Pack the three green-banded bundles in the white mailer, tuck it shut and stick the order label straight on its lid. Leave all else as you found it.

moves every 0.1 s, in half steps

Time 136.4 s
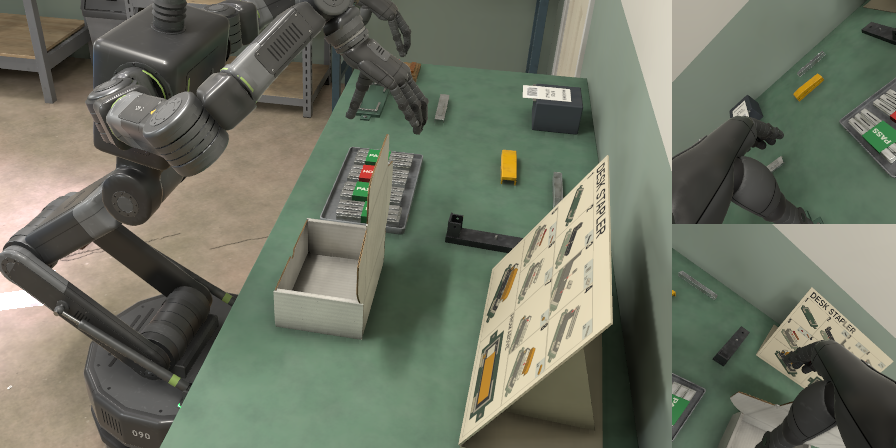C534 R525639539500600500596500472096t515488623i521606624m504606625r487607622l472604602e449627498 L528656663500600500404500528096t515512623i521394624m504394625r487393622l472396602e486645737

R497498499 L497498499
R497482499
R497460499
R498440501
R496436502
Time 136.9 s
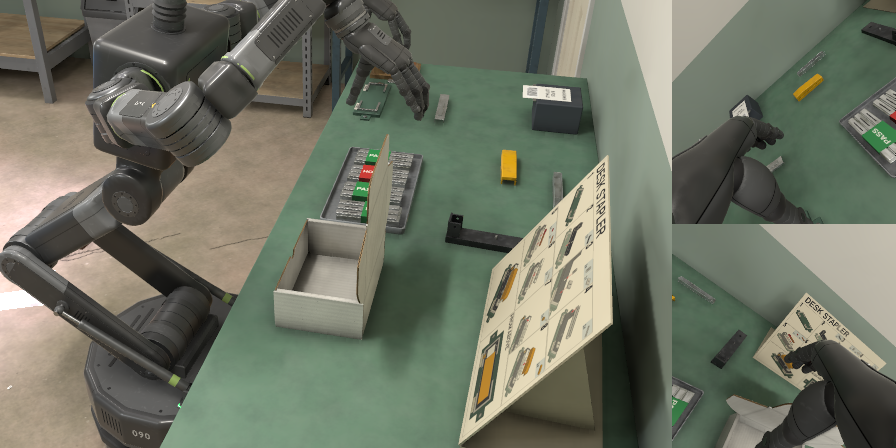C534 R525633539500600500596500472096t515488623i521606624m504606625r487607622l472604602e450624500 L528656663500600500404500528096t515512623i521394624m504394625r487393622l472396602e487645737

R496450502
R497476499
hold
hold
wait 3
R496498500
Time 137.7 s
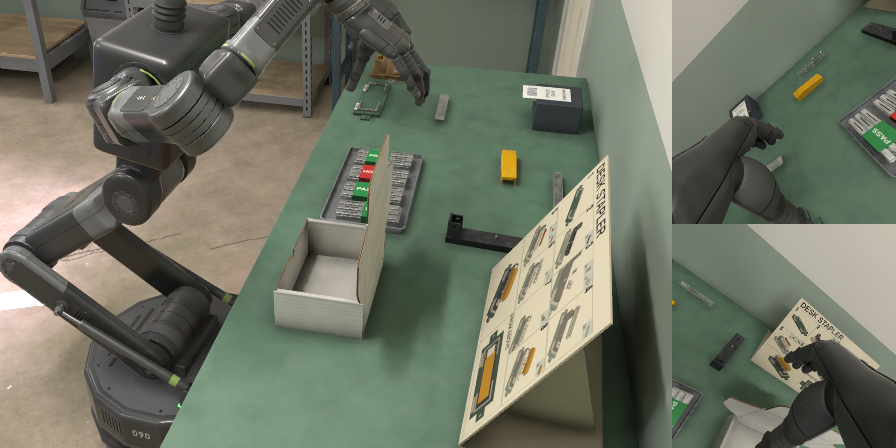C534 R524627539500600500596500472096t515488623i521606624m504606625r487607622l472604602e450621502 L528656663500600500404500528096t515512623i521394624m504394625r487393622l472396602e487645737

R495496498
hold
hold
hold
B500499500
B498494501
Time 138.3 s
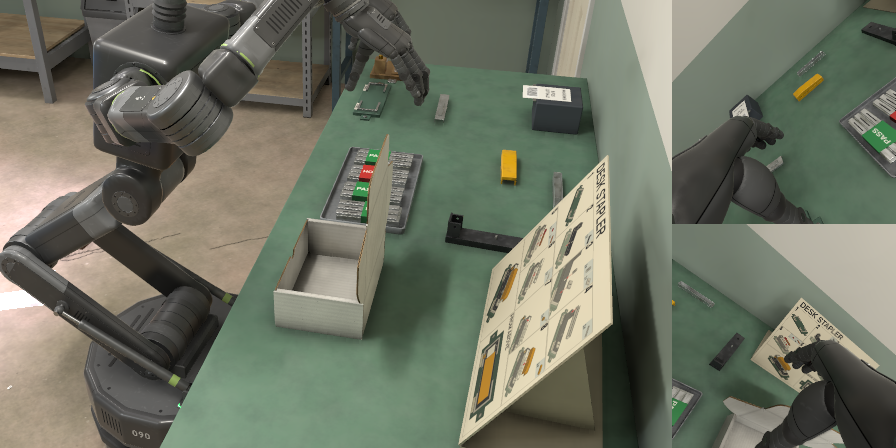C534 R524626539500600500596500472096t515488623i521606624m504606625r487607622l472604602e450620502 L528656663500600500404500528096t515512623i521394624m504394625r487393622l472396602e486645737

B495485501
B492475502
B489464503
B487455505
B484447505
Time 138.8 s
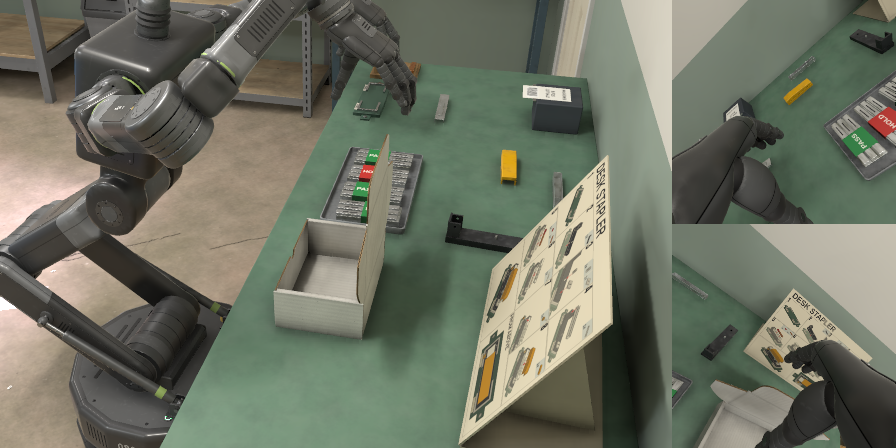C534 R517626528500600500596500473096t515488623i521606624m504606625r487607622l472604602e443621489 L519656652500600500404500527096t515512623i521394624m504394625r487393622l472396602e478645725

B483442506
B481437506
R498498501 B480434507
B479432506
B480433506
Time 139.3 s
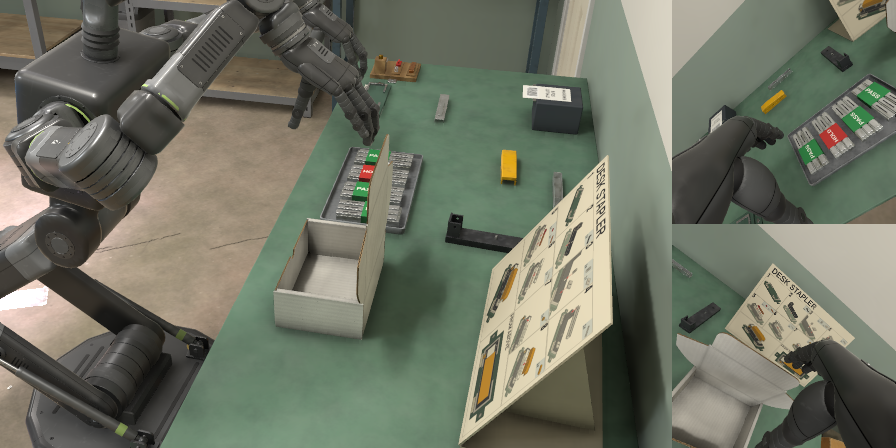C534 R502626504500600500597500475096t515488623i521606624m504606625r487607622l472604602e428620462 L502656629500600500403500525096t515512623i521394624m504394625r487393622l472396602e457645698

B481435506
B482439506
B483443506
B485450505
B487458504
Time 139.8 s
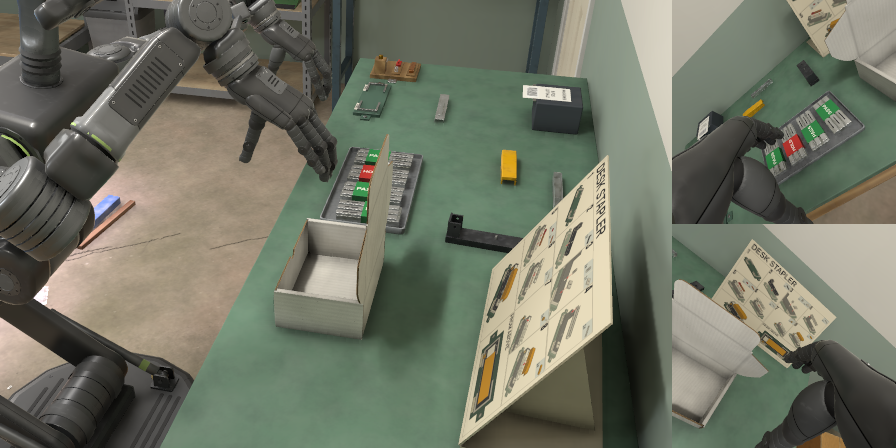C534 R485626478500600500598500478096t515488623i521606624m504606625r487607622l472604602e415621436 L482656602500600500402500522096t515512623i521394624m504394625r487393622l472396602e438645673

B488465500
B492477500
B496487501
hold
hold
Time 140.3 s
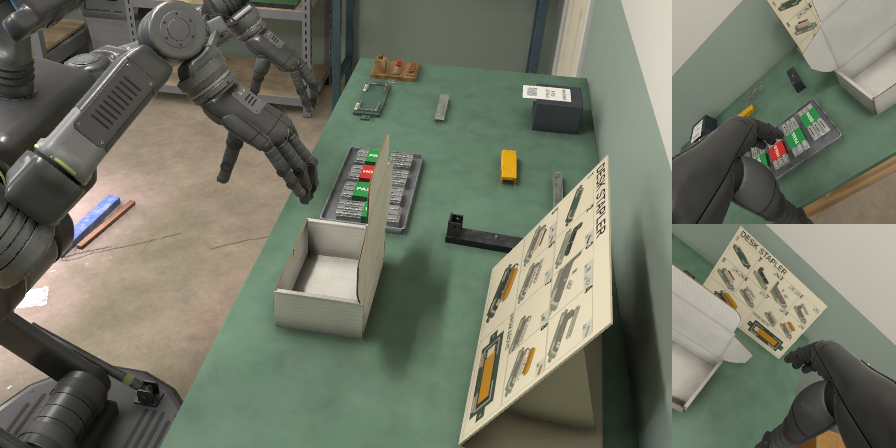C534 R481627466500600500598500478096t515488623i521606624m504606625r487607622l472604602e409621425 L477656590500600500402500522096t515512623i521394624m504394625r487393622l472396602e433645661

hold
hold
hold
hold
hold
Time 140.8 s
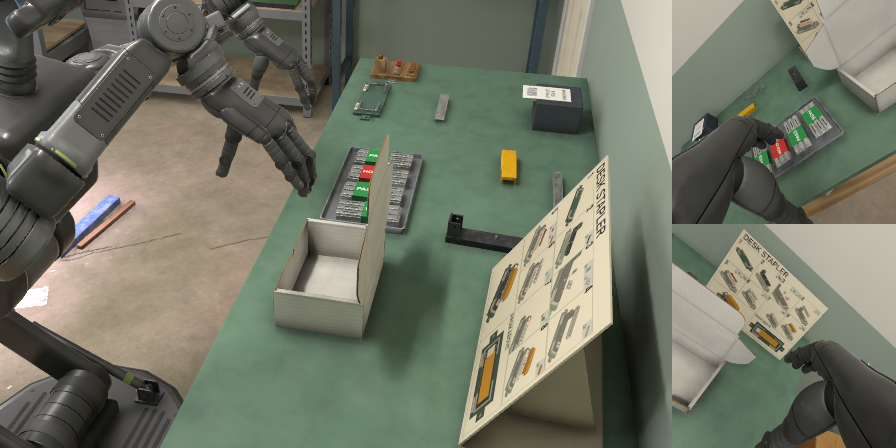C534 R480626468500600500598500478096t515488623i521606624m504606625r487607622l472604602e409621425 L477656592500600500402500522096t515512623i521394624m504394625r487393622l472396602e433645662

hold
hold
R502502499503500501500
R502506505506500499500
R506510515513500501500
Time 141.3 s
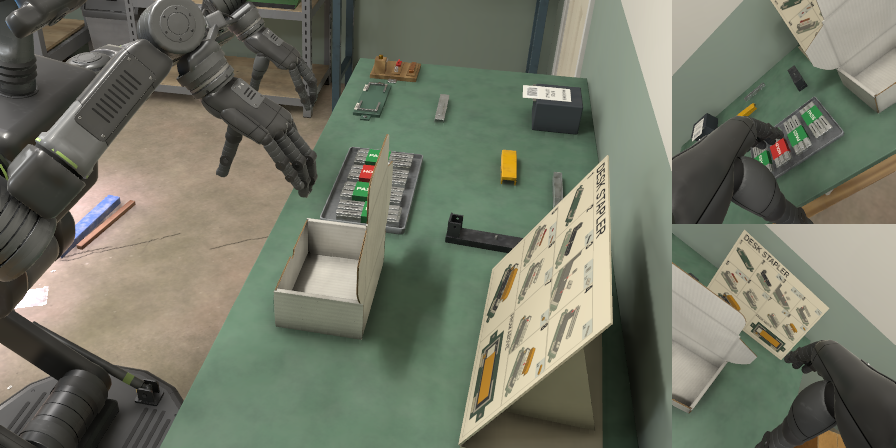C534 R480626468500600502598500478096t515488623i521606624m504606625r487607622l472604602e409621425 L477656592500600500402500522096t515512623i521394624m504394625r487393622l472396602e433645662

R509514526522500501500e506502504
R510516537531500502500e503502501
R509518546540500502500e503512497
R509516555548502505500e505516498
R508514564558504507500e507520497
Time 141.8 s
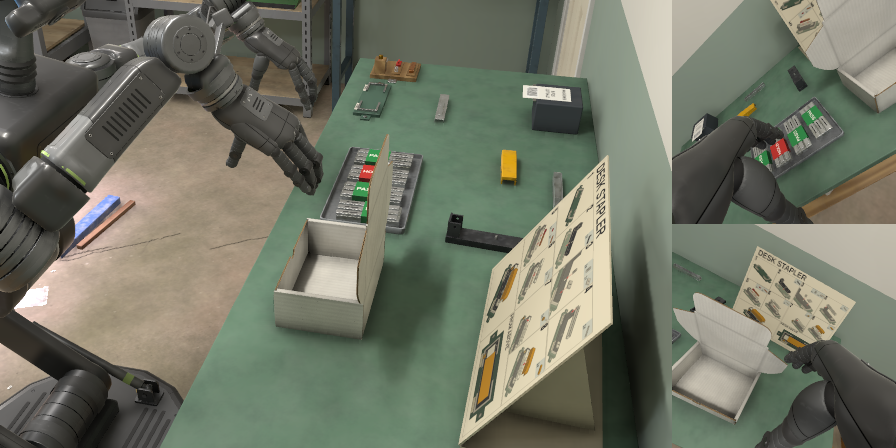C534 R482630480498595530597509479096t515488623i521606624m504606625r487607622l472604602e410625424 L477656592500600500402500522096t515512623i521394624m504394625r487393622l472396602e433645662

R507508571567508512500e504524494
R504500575573510518500e505522496
R503490575581514525500e507526497
R501474572591516532500e504530494
R505464561597520541500e504532494
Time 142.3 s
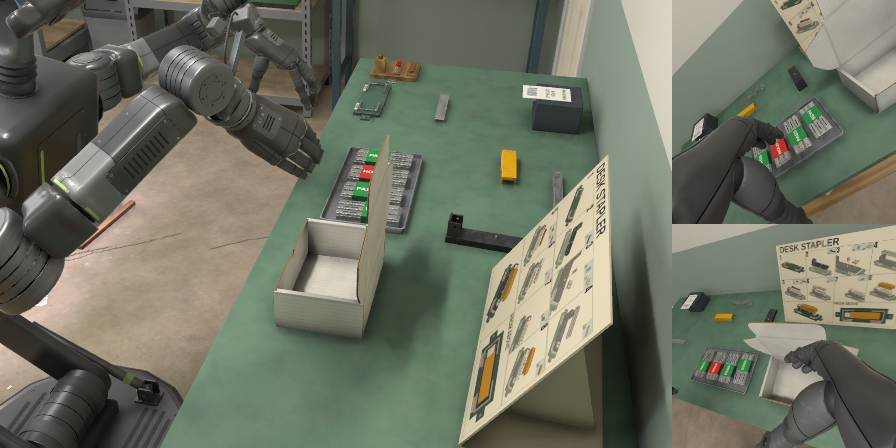C534 R483627502491555583591539485096t515488623i521606624m504606625r487607622l472604602e410632422 L477656592500600500402500522096t515512623i521394624m504394625r487393622l472396602e433645662

R510448548602522549500e501532493
R517440530607524560500e501536493
R529438507612524571500e499540492
R541434484616524580500e497538493
R550444460614522585500e498536495
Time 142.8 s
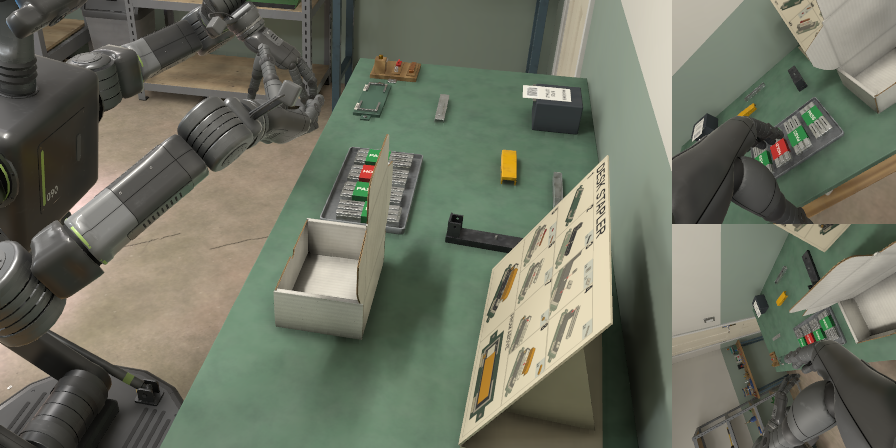C534 R489608509508461592556578528096t515488623i521606624m504606625r487607622l472604602e410642420 L477656592500600500402500522096t515512623i521394624m504394625r487393622l472396602e433645662

R559454441614518590500e495532493
R564468428612514591500e496526495
R567482425610510591500e497518497
R561492425607504589500e497510497
R551500432603500586500e497502497
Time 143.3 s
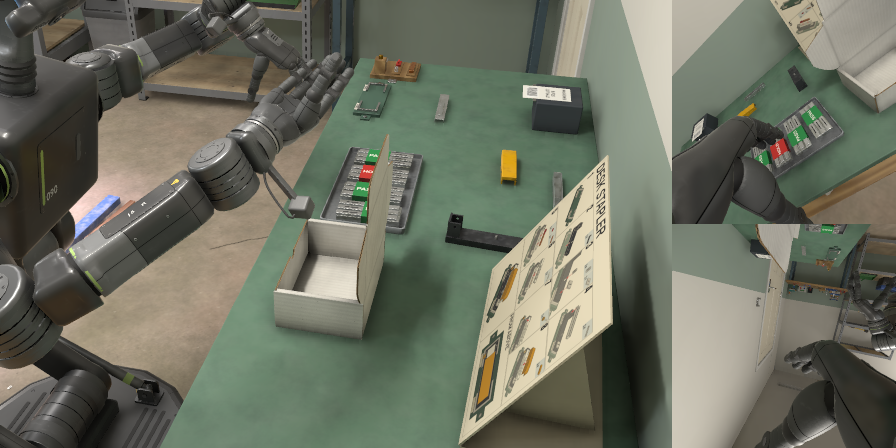C534 R506598490567430526508542591096t515488623i521606624m504606625r487607622l472604602e408648419 L477656592500600500402500522096t515512623i521394624m504394625r487393622l472396602e433645662

R541502438599496581500e497494497
R527492447596494574500
R514488448594492570500
R501480447593492566500
R489478446592492565500e480476489
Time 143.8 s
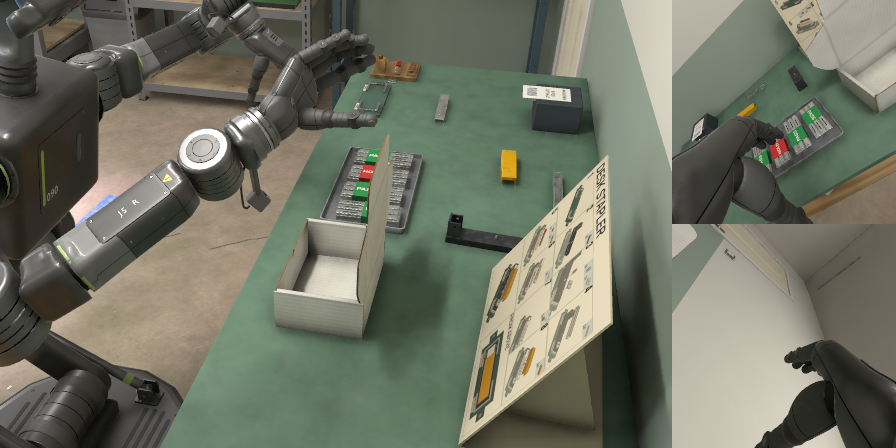C534 R513598475598483491502460592096t515488623i521606624m504606625r487607622l472604602e405645417 L477656592500600500402500522096t515512623i521394624m504394625r487393622l472396602e433645662

R480480443593494562500e477480488
R473494444590494561500e472484486
R468510442586496562500e469486485
R465528445583498564500e467492484 L501500497
R466552452577500567500e467498484
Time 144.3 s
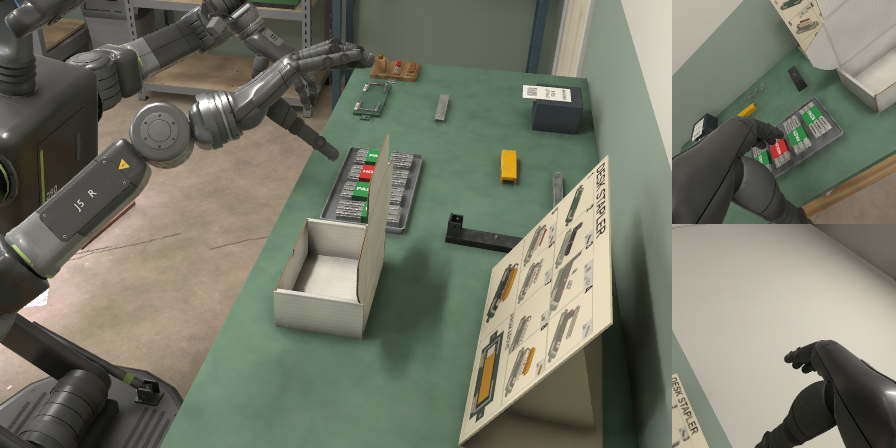C534 R505600461591542505537416539096t515488623i521606624m504606625r487607622l472604602e397641412 L477656592500600500402500522096t515512623i521394624m504394625r487393622l472396602e433645662

R469572459573502566500e468500486
R470590467565504568500
R471602473558504568500
R471610480551504567500
R472610486544504561500
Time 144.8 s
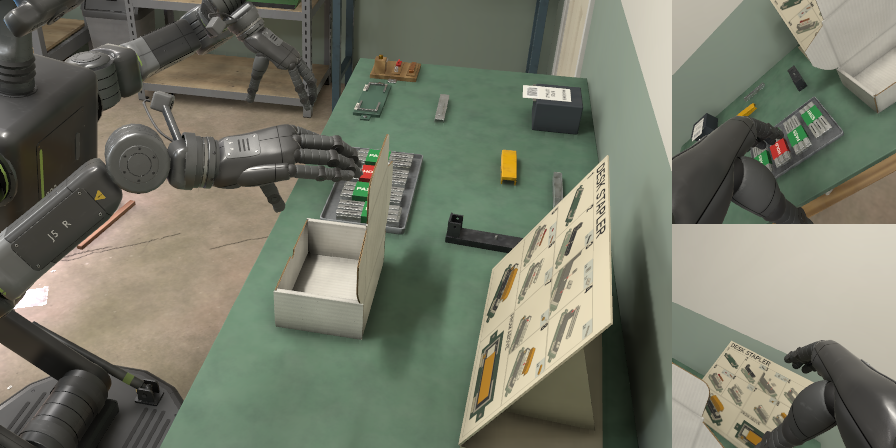C534 R496624455555575537582442494096t515488623i521606624m504606625r487607622l472604602e389644409 L477656592500600500402500522096t515512623i521394624m504394625r487393622l472396602e433645662

R471606489538506557500
R471594493534504553500e484506494
R472580495527504547500
R473568499521502539500
R478554499518502531500
